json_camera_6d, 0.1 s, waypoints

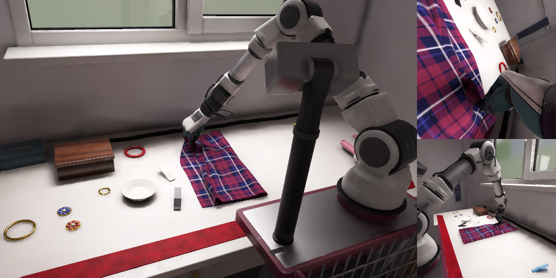R -66 3 1312, -13 60 79, -87 31 -39, 0, tips 16 38 126, 18 52 126, 7 45 62, -10 43 56. Camera 652, 6 -88 -47
{"arm": {"position": [-0.066, 0.003, 1.312], "rotation": [0.481, 0.733, -0.482, -0.867, 0.313, -0.389], "gripper": 0.000, "thumb": [0.016, 0.038, 0.126], "index": [0.018, 0.052, 0.126], "middle": [0.007, 0.045, 0.062], "ring": [-0.010, 0.043, 0.056]}}

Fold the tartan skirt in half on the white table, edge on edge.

{"arm": {"position": [-0.077, 0.002, 1.318], "rotation": [0.484, 0.731, -0.481, -0.872, 0.355, -0.338], "gripper": 0.000, "thumb": [0.017, 0.057, 0.119], "index": [0.019, 0.035, 0.119], "middle": [0.007, 0.045, 0.063], "ring": [-0.010, 0.042, 0.056]}}
